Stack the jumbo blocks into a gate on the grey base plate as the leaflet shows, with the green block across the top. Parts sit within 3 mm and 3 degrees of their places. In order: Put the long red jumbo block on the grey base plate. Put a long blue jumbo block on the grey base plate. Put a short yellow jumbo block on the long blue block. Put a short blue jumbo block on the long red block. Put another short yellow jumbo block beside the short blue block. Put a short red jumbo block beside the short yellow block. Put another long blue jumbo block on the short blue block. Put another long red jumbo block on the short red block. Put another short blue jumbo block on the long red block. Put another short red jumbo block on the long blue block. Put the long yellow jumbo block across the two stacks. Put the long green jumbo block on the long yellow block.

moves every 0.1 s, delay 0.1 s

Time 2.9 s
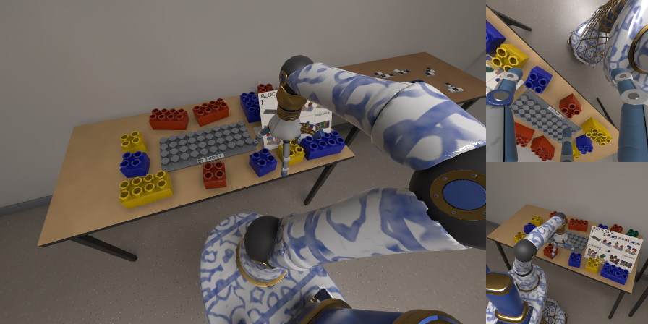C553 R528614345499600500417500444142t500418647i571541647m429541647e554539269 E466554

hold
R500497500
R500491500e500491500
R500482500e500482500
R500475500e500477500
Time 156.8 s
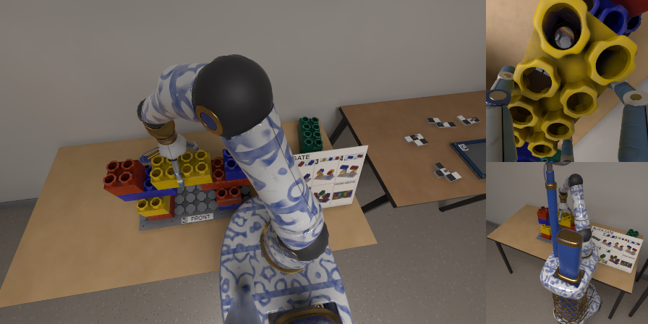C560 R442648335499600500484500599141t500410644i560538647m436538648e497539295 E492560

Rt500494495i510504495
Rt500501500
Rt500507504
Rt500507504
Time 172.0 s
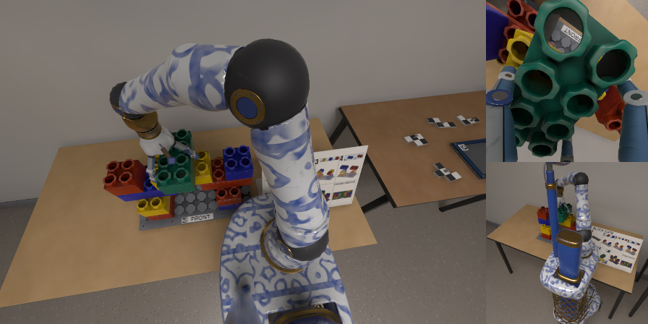C560 R438632327498600500401498483142t500411644i569541646m432539647e506535295 E492560

Rt500498497i504502498m494503497
Rt500503502i499500500
Rt500506504
Rt500505504
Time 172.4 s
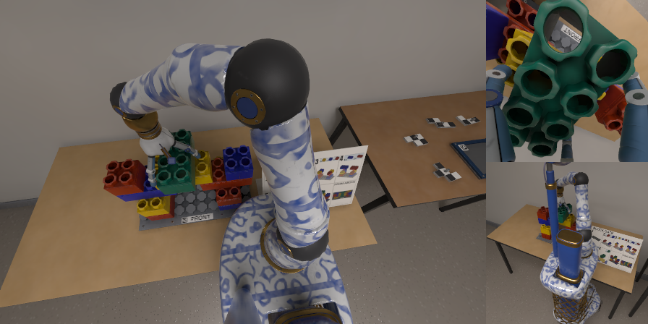C560 R438632327498600500401498483142t500408641i577545643m424544644e506535295 E492560

hold
R500497500t500502501
R500490500
R501479499
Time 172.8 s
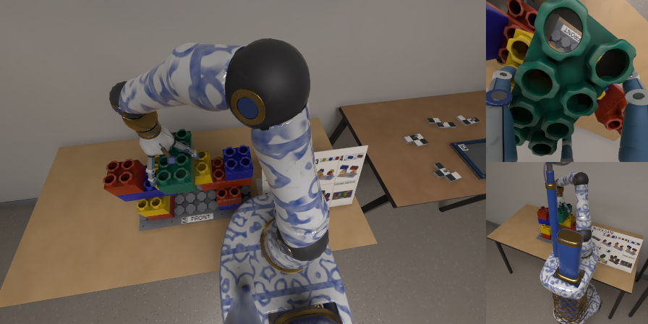C560 R438630327498600500401498483142t500412644i576545644m424544643e507535294 E492560

R501467497
R501460492
R502462480
R503467469
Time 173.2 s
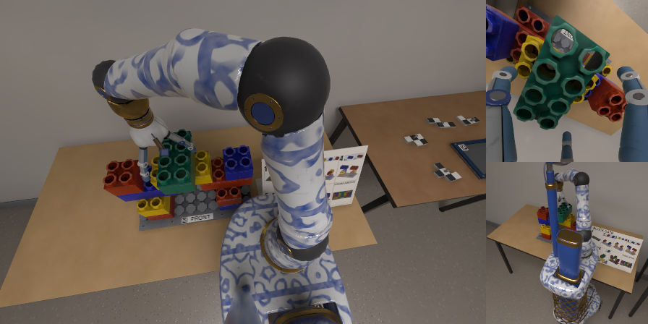C560 R438617325498600500401498483142t500412643i576545644m424544643e510533291 E492560

R503474460
R504479457
R504481455499500499500
R504482457
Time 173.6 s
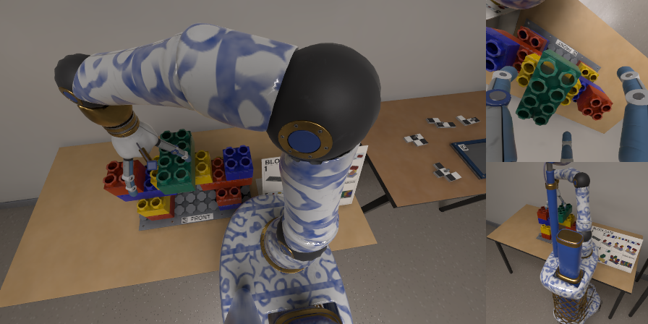C560 R440607308498600500402498483142t500412643i576545644m424544643e516529281 E492560

R503485463499500499500
R502489472
R501492481
R501495489
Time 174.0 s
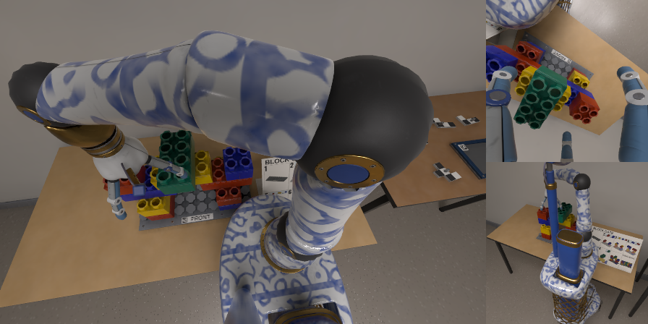C560 R441601294499600500402499483142t500412643i576545644m424544643e520527274 E492560

R501498495500500499500
hold
hold
hold
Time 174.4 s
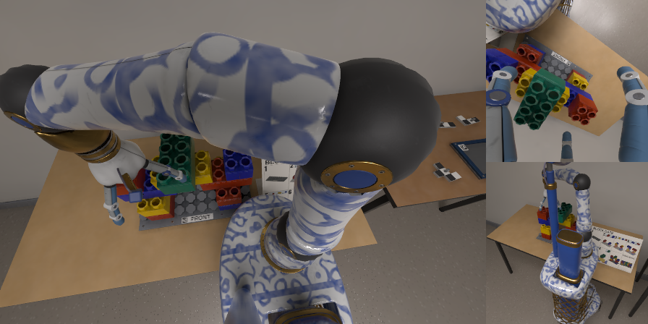C560 R442600292499600500401500483142t500412643i576545644m424544643e521527273 E492560

hold
hold
hold
hold
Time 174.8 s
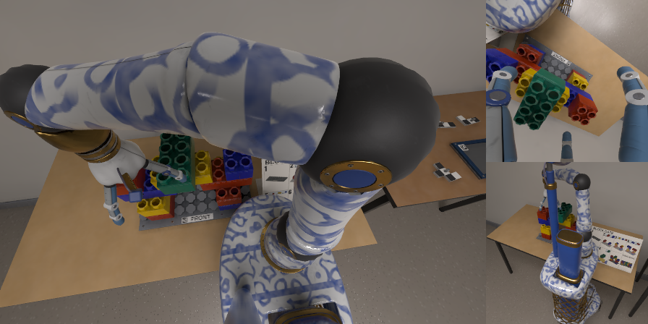C560 R442600292499600500402499483142t500412643i576545644m424544643e521527273 E492560

hold
hold
hold
hold
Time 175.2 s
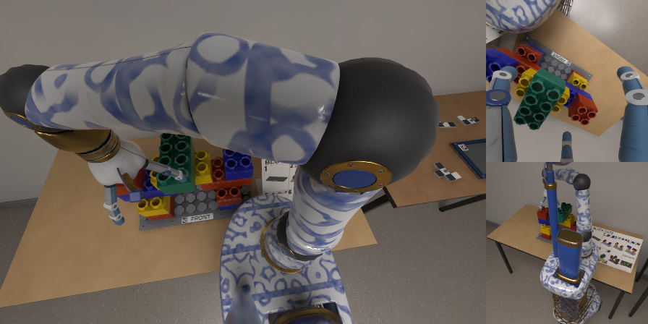C560 R442600292499600500402499483142t500412643i576545644m424544643e521527273 E492560

done
